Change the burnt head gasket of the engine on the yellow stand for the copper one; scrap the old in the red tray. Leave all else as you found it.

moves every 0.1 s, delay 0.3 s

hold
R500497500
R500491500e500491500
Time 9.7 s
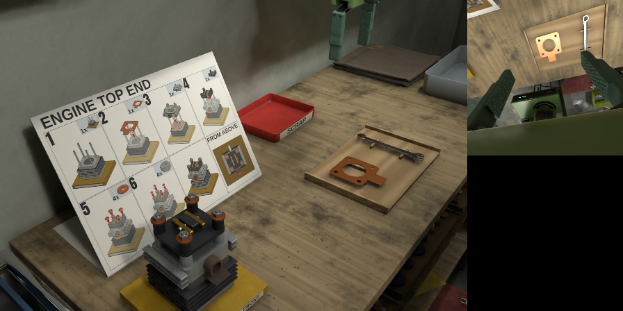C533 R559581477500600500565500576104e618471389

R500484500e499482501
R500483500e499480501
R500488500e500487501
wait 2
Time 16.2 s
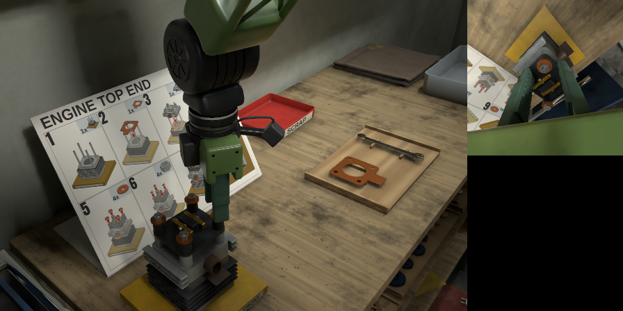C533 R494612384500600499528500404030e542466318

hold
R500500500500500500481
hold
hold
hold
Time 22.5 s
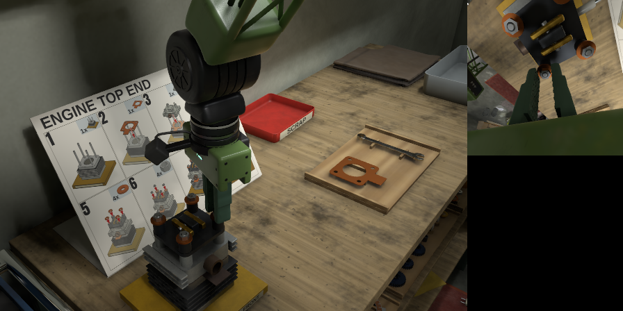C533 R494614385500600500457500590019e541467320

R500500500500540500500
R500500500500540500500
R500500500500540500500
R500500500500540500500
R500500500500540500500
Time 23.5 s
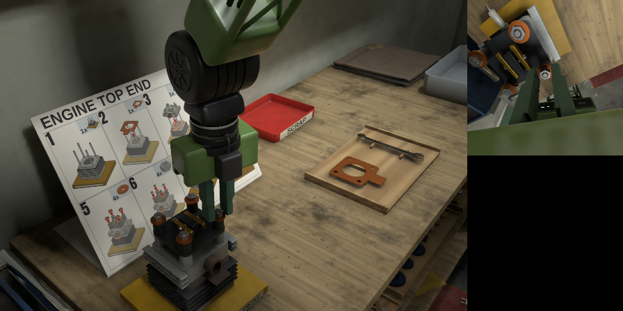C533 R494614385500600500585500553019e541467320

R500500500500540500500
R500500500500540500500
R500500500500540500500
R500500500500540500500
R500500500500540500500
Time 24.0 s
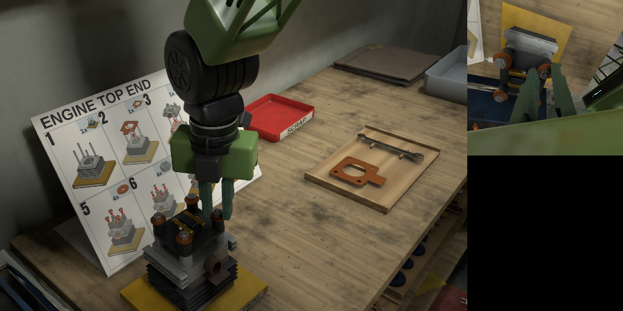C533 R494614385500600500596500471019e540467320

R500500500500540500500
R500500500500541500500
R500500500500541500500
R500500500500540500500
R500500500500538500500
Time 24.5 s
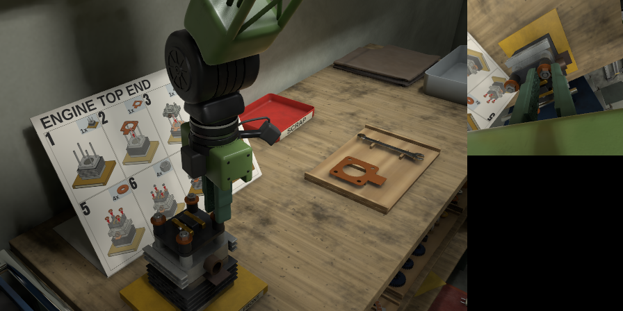C533 R494614385500600500549500413019e540467320

R500500500500535500500
R500500500500523500500
R499500500500509500500
R500500500
R500500500501500500481
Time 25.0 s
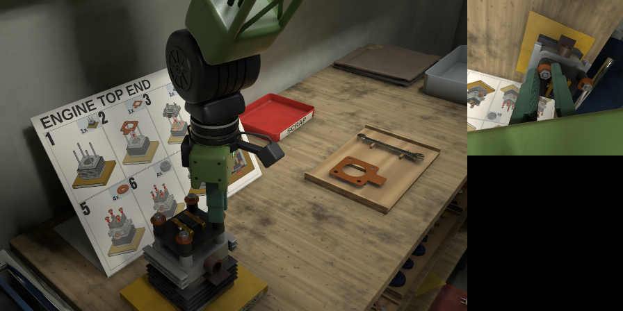C533 R495614385500600499481499402019e541467320

hold
R500500499500500500500
hold
hold
R500500500500488500500
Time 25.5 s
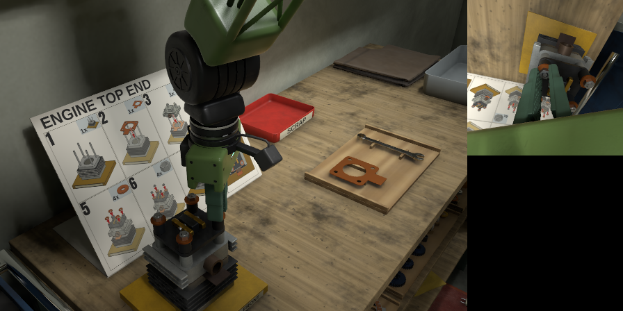C533 R494614385500600500477500403013e541467320

R500500500500471500500
R500500500500462500500
R500500500500460500500
R500500500500460500500
R500500500500460500500
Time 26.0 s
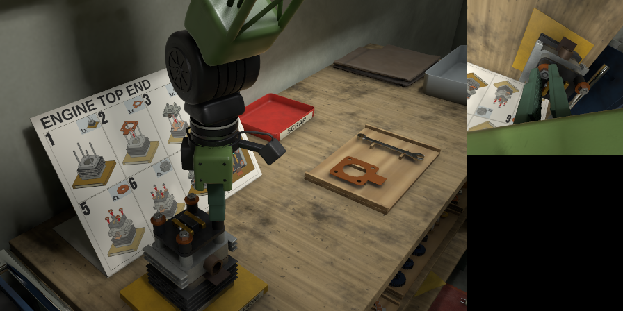C533 R494614385500600500506500400012e541467320

R500500500500459500500
R500500500500459500500
R500500500500460500500
R500500500500460500500
R500500500500460500500
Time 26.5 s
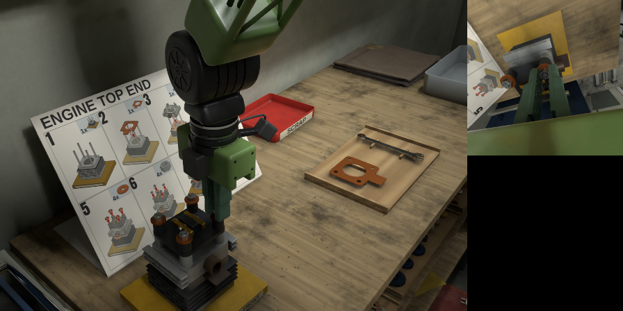C533 R494614384500600500574500432012e541467320

R500500500500460500500
R500500500500460500500
R500500500500460500500
R500500500500460500500
R500500500500459500500
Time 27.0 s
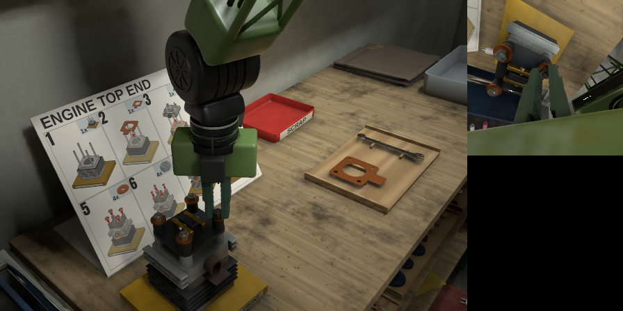C533 R494614384500600500600500502012e541467320

R500500500500459500500
R500500500500460500500
R500500500500460500500
R500500500500460500500
R500500500500460500500
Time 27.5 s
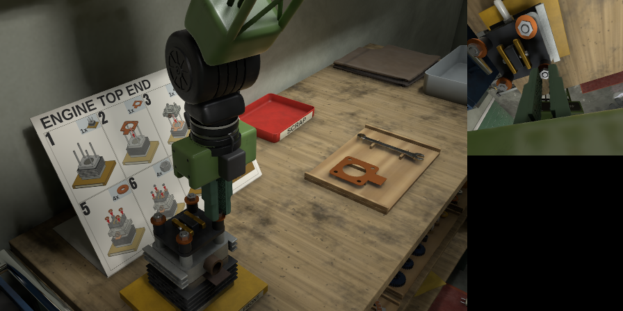C533 R495614384500600500570500571012e541467320

R500500500500460500500
R500500500500460500500
R500500500500459500500
R500500500500459500500
R500500500500460500500
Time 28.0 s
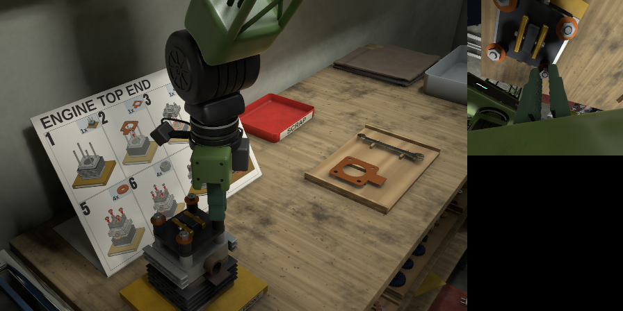C533 R495614385500600500501500600012e541467320

R500500500500460500500
R500500500500460500500
R500500500500460500500
R500500500500460500500
R500500500500460500500
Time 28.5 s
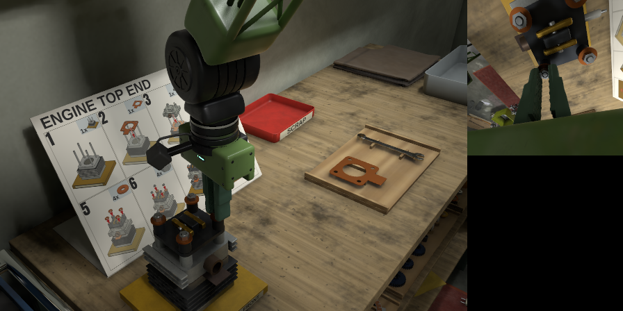C533 R495614385500600500431500573012e541467320

R500500500500460500500
R500500500500459500500
R500500500500459500500
R500500500500464500500
R500500500500479500500
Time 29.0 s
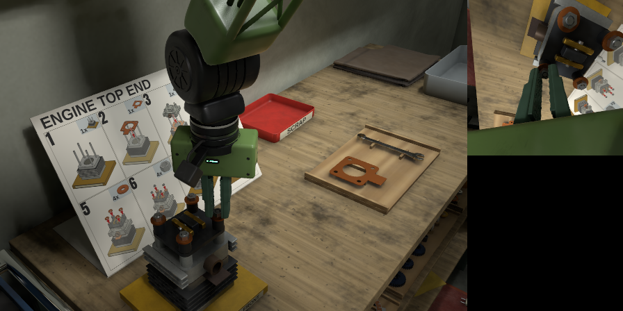C533 R494614385500600500400500505012e541467320

hold
hold
R500500500500500500510
R500500500500500500507
hold
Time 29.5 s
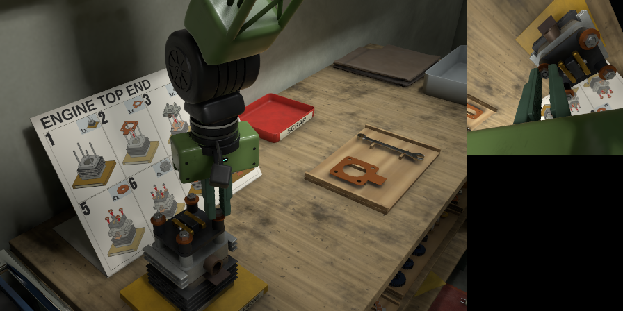C533 R494614385500600500407500463012e541467320

hold
hold
R500500500500511500500
R500500500500527500500
R500500500500537500500
R500500500500540500500
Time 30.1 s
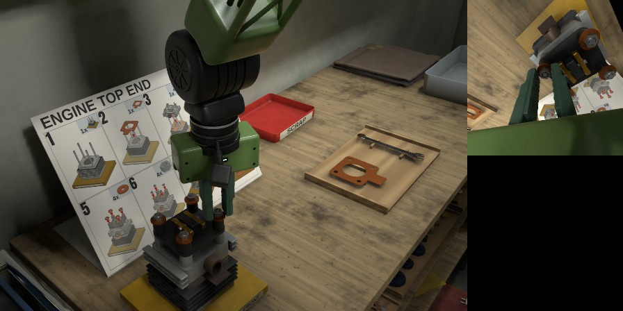C533 R494614385500600500407500463019e541467320

R500500500500540500500
R500500500500540500500
R500500500500541500500
R500500500500541500500
R500500500500540500500
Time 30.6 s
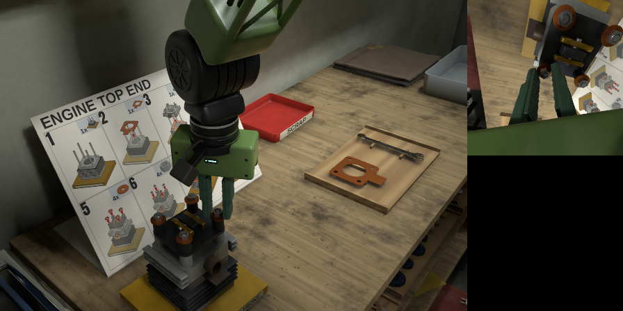C533 R494614385500600500404500527019e541467320

R500500500500540500500
R500500500500540500500
R500500500500540500500
R500500500500540500500
R500500500500540500500
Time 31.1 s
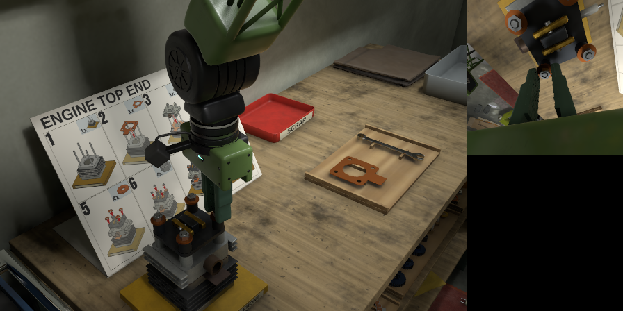C533 R494614385500600500450500587019e541467320

R500500500500540500500
R500500500500540500500
R500500500500541500500
R500500500500541500500
R500500500500540500500
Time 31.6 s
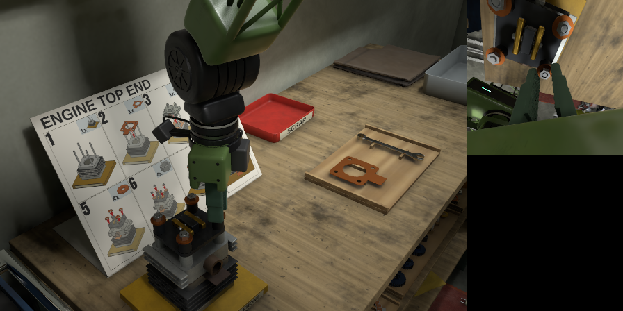C533 R494614385500600500516500599019e541467320

R500500500500540500500
R500500500500540500500
R500500500500540500500
R500500500500540500500
R500500500500540500500
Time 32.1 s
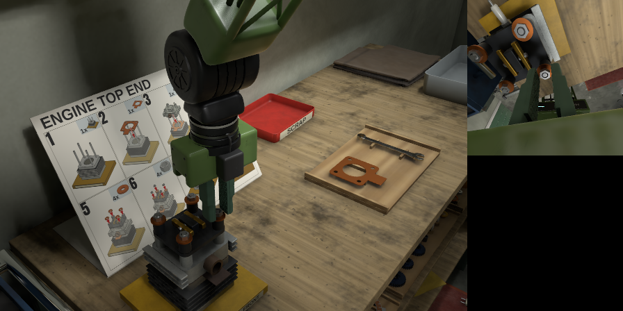C533 R495614385500600500585500553019e541467320

R500500500500540500500
R500500500500540500500
R500500500500541500500
R500500500500541500500
R500500500500540500500
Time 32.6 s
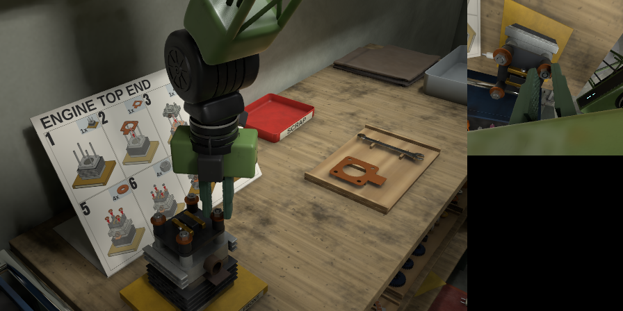C533 R495614385500600500598500480019e541467320

R500500500500540500500
R500500500500540500500
R500500500501540500500
R500500500501539500500
R500499500500537500500
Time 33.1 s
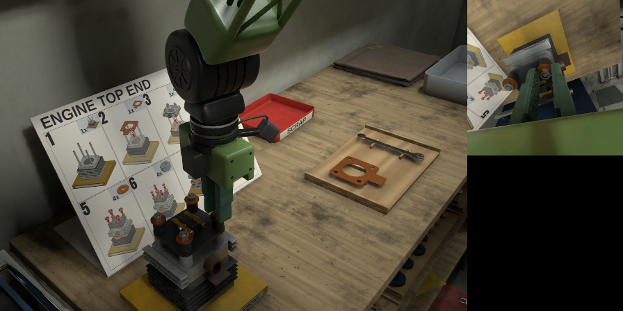C533 R495614385500600499556499417019e541467320

R500500500500531500500
R500500500500517500500
hold
R500500500
R500500500500499500481
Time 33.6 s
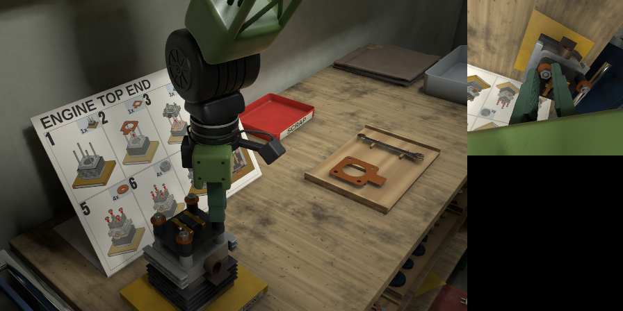C533 R495614385500600500489500401019e541467320

hold
R500500500500500500500
hold
hold
hold
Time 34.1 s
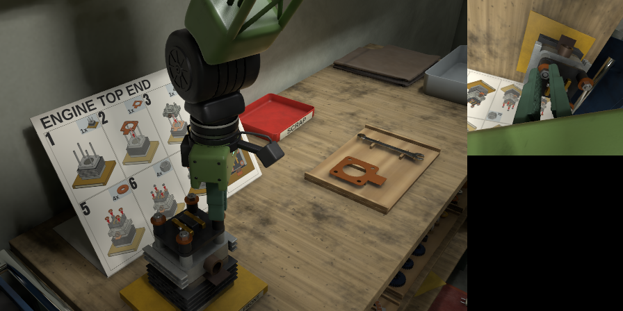C533 R495614385500600500486500401013e541467320

R500500500500495500500
R500500500500480500500
R500500500500466500500
R500500500500460500500
R500500500500460500500
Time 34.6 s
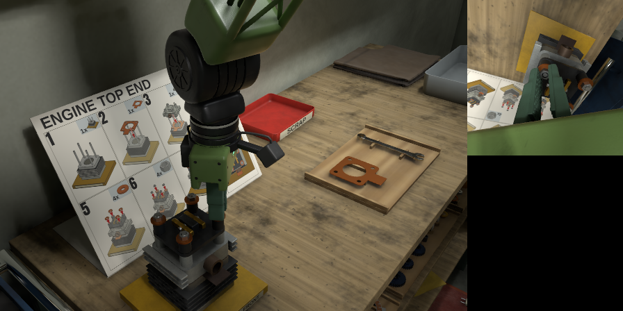C533 R495614385500600500488500401012e541467320

R500500500500460500500
R500500500500460500500
R500500500500460500500
R500500500500459500500
R500500500500459500500
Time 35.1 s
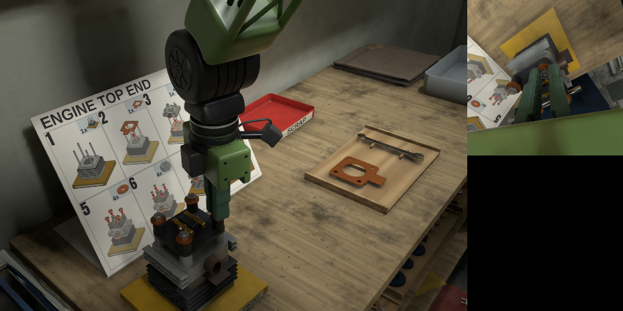C533 R495614385500600500556500417012e541467320

R500500500500460500500
R500500500500460500500
R500500500500460500500
R500500500500460500500
R500500500500460500500
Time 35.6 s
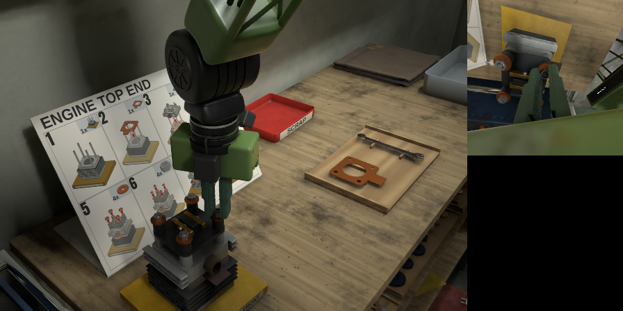C533 R495614385500600500598500480012e541467320

R500500500500460500500
R500500500500460500500
R500500500500459500500
R500500500500459500500
R500500500500460500500
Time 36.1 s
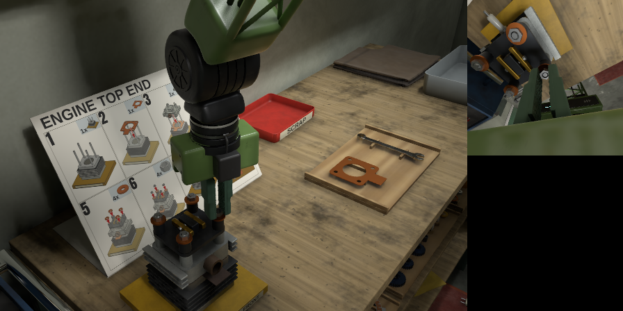C533 R494614385500600500585500553012e541467320

R500500500500460500500
R500500500500460500500
R500500500500460500500
R500500500500460500500
R500500500500460500500
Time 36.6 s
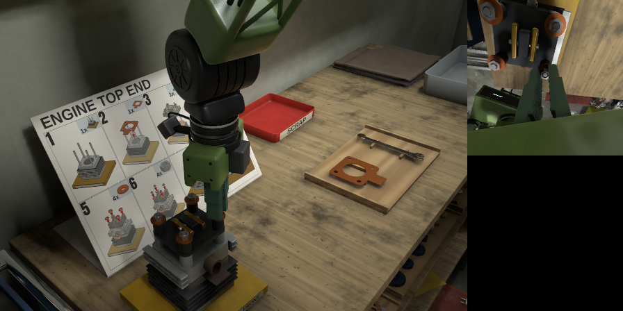C533 R494614385500600500524500597012e541467319

R500500500500459500500
R500500500500459500500
R500500500500460500500
R500500500500460500500
R500500500500460500500
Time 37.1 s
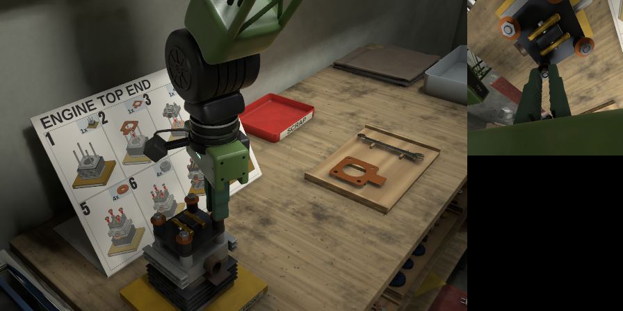C533 R494614385500600500449500586012e541467319

R500500500500460500500
R500500500500460500500
R500500500500460500500
R500500500500462500500
R500500500500465500500
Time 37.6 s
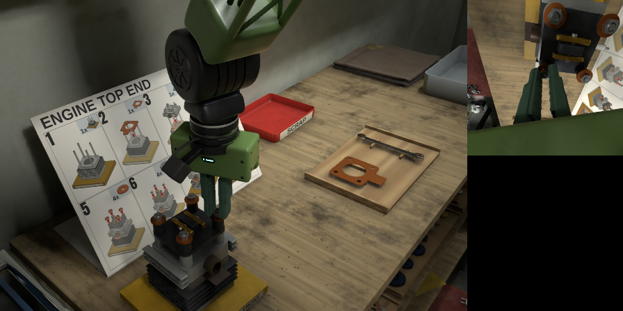C533 R494614384500600500404500527012e541467319

R500500500500477500500
hold
hold
R500500500500500500510
R500500500500500500507
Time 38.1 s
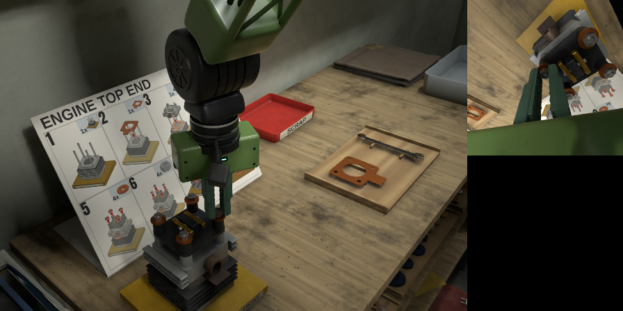C533 R495614384500600500407500464012e541467319

hold
hold
R500500500500501500500
R500500500500514500500
R500500500500530500500
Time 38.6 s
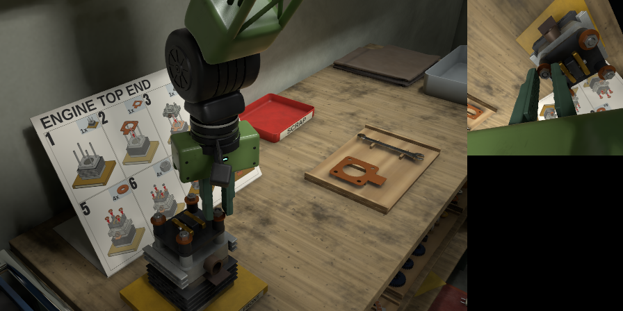C533 R495614384500600500407500463019e541467319

R500500500500538500500
R500500500500540500500
R500500500500541500500
R500500500500541500500
R500500500500540500500
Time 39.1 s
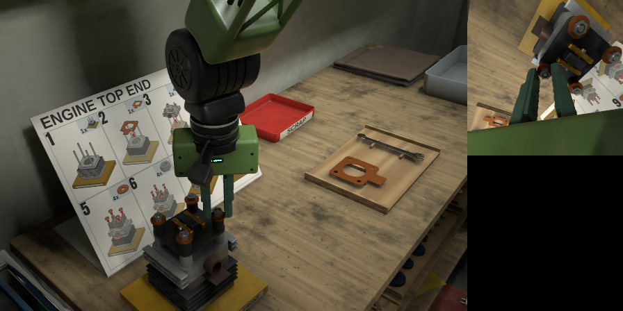C533 R495614384500600500400500500019e541467319

R500500500500540500500
R500500500500540500500
R500500500500540500500
R500500500500540500500
R500500500500540500500
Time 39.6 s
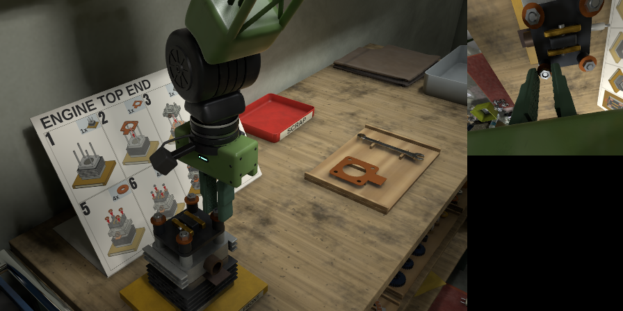C533 R495614385500600500428500570019e541467319

R500500500500540500500
R500500500500541500500
R500500500499541500500
R500500500499540500500
R500500500500540500500
